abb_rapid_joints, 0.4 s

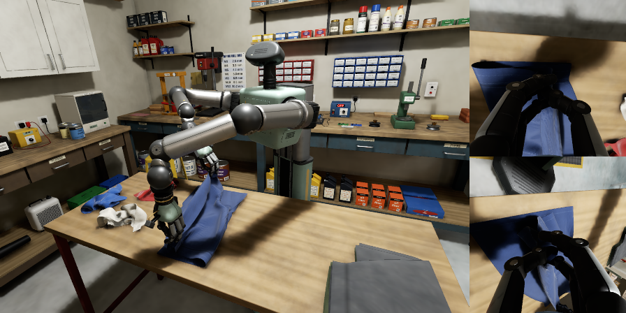R joints 103 40 -105 124 -57 21 56, 376 -44 962, -24 39 -89, -48 75 46, 0, tips 0 1 140, 23 -5 141, 0 17 148, -23 -1 143. L joints 102 15 -127 54 -68 29 -108, 686 216 904, 0 -2 -100, 53 -85 1, 0, tips 0 -1 140, 23 5 140, 0 -16 148, -23 3 142. Torso joints 717. Base. Camera 850 921 1463, -49 -79 -37, -84 55 -5
T_ROB_R: MoveAbsJ [103.5,39.6,-104.6,123.8,-56.6,21.4,56.3], vmax, fine, tool0;
T_ROB_R: g_MoveTo 0.0;
T_ROB_R: Set_thumb [0.0,1.3,139.7];
T_ROB_R: Set_index [23.0,-4.9,140.6];
T_ROB_R: Set_middle [0.0,16.6,148.3];
T_ROB_R: Set_ring [-23.0,-1.3,142.9];
T_ROB_L: MoveAbsJ [101.8,15.1,-126.8,53.7,-67.9,29.5,-107.6], vmax, fine, tool0;
T_ROB_L: g_MoveTo 0.0;
T_ROB_L: Set_thumb [0.0,-1.3,140.1];
T_ROB_L: Set_index [23.0,4.6,140.4];
T_ROB_L: Set_middle [0.0,-16.2,148.0];
T_ROB_L: Set_ring [-23.0,2.8,142.1];
Set_torso [716.7];
Set_base [0.0,0.0,0.0];

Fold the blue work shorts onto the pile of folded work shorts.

T_ROB_R: MoveAbsJ [102.2,43.4,-108.4,119.6,-54.5,24.6,48.0], vmax, fine, tool0;
T_ROB_R: Set_thumb [0.0,15.5,130.5];
T_ROB_R: Set_index [23.0,-5.3,141.0];
T_ROB_R: Set_middle [0.0,-4.7,139.6];
T_ROB_R: Set_ring [-23.0,-6.0,140.0];
T_ROB_L: MoveAbsJ [101.1,14.2,-127.0,52.6,-67.6,29.3,-107.1], vmax, fine, tool0;
T_ROB_L: Set_thumb [0.0,-16.4,129.9];
T_ROB_L: Set_index [23.0,4.4,140.6];
T_ROB_L: Set_middle [0.0,5.3,139.7];
T_ROB_L: Set_ring [-23.0,6.5,140.1];
